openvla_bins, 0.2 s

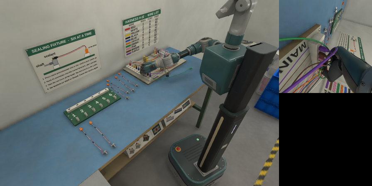R 20 -184 1361, -57 -10 82, -74 49 -46, 0, tips 18 36 107, 19 55 108, 7 45 62, -10 43 56, -22 41 51. Base. Camera 1608, -1 -76 -65

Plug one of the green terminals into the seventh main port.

128 126 126 127 128 128 0 128 128 128 128 128 128 128 128 128 128 128 128 128 128 128 128 128 128
